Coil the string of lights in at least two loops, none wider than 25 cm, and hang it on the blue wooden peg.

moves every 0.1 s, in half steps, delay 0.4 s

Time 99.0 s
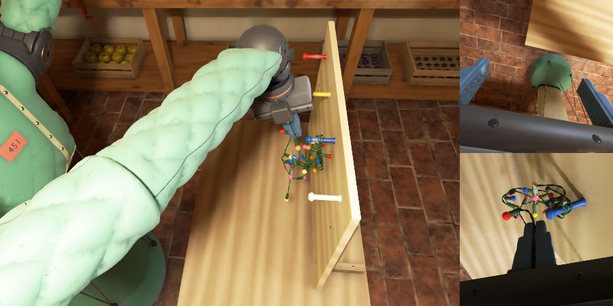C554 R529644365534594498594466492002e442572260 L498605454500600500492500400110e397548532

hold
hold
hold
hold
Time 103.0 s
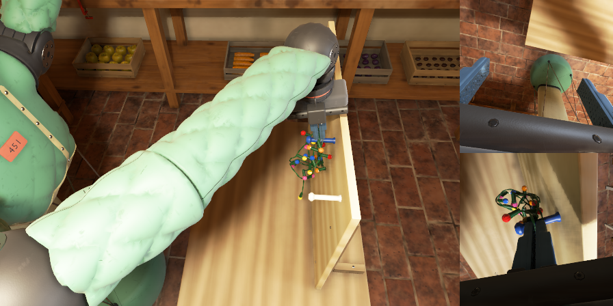C554 R541645364521598498597479492002e449578267 L498605454500600500492500400110e397548531

R498498498500500500510
R496498498
hold
hold
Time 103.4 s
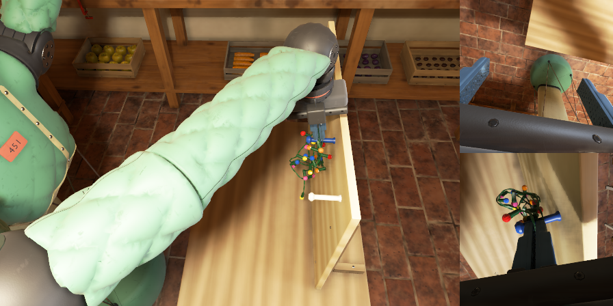C554 R541645364521598498597479492015e449578267 L498605454500600500492500400110e397548531

hold
hold
R498494498
R494486498502500498503
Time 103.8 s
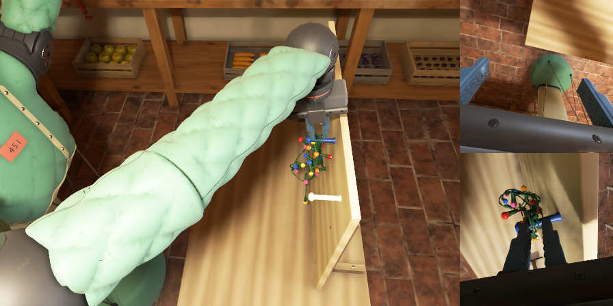C554 R541645364521598498597479492015e449578267 L498605454500600500492500400110e397548531

R490474499502500496500
R480464497500500492500
R468456500499500488505
R444464501499500486500e477472487
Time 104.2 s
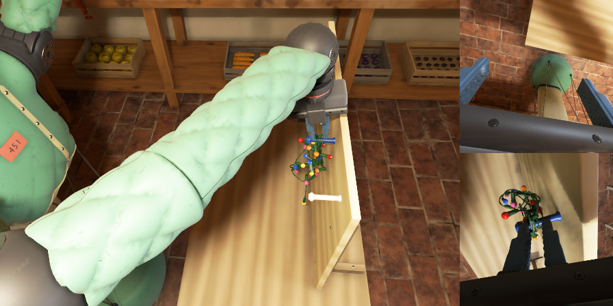C554 R541645364521598498597479492015e449577266 L498605454500600500492500400110e397548531

R420476501499500484505e469468478
R404490500499500482500e464472472
R396500502499500482500e466476474
R412502501499500486500
